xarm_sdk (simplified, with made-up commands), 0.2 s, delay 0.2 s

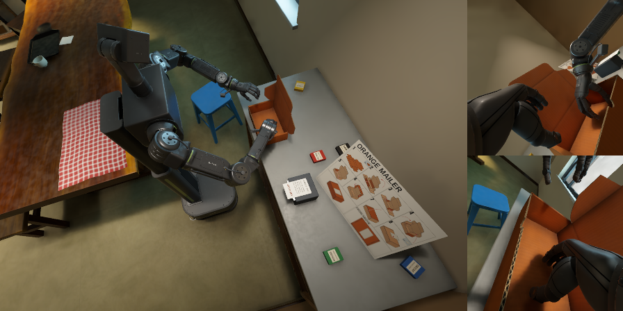R 527 -31 28, 0 0 -100, 46 89 0, 48, tips 13 9 104, 17 70 106, 3 70 105, -11 71 102, -23 73 92. L 498 126 143, 50 -45 -74, -54 50 -67, 50, tips 12 -8 105, 17 -71 105, 3 -71 105, -10 -71 102, -23 -73 91. Base. Camera 306 -661 1119, -1 45 -89, 95 -27 -14
right.set_servo_cartesian([527.3, -30.8, 27.7, 179.9, -0.1, 152.7])
right.set_gripper_position(507)
right.move_thumb(12.7, 9.0, 104.3)
right.move_index(17.1, 69.5, 105.7)
right.move_middle(3.3, 70.0, 105.4)
right.move_ring(-10.8, 70.7, 102.3)
right.move_little(-22.8, 72.6, 92.1)
left.set_servo_cartesian([497.8, 125.5, 142.6, -137.6, 0.3, -132.2])
left.set_gripper_position(528)
left.move_thumb(12.5, -7.8, 104.6)
left.move_index(17.4, -70.5, 105.3)
left.move_middle(3.5, -70.6, 104.9)
left.move_ring(-10.4, -71.2, 102.1)
left.move_little(-23.1, -72.9, 91.5)
base.move(0.0, 0.0, 0.0)

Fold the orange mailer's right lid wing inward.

right.set_servo_cartesian([534.8, -66.3, 112.2, 173.3, 0.1, 154.5])
right.set_gripper_position(531)
right.move_thumb(12.4, 7.9, 104.2)
right.move_index(18.0, 71.0, 105.6)
right.move_middle(3.3, 70.9, 105.2)
right.move_ring(-10.8, 70.8, 102.3)
right.move_little(-22.6, 72.5, 92.0)
left.set_servo_cartesian([490.5, 104.9, 145.9, -154.5, 0.3, -141.9])
left.set_gripper_position(532)
left.move_thumb(12.5, -7.9, 104.7)
left.move_index(17.4, -70.7, 105.4)
left.move_middle(2.6, -70.8, 105.1)
left.move_ring(-10.5, -71.9, 102.1)
left.move_little(-22.9, -72.1, 91.3)
base.move(0.2, 0.0, 0.0)
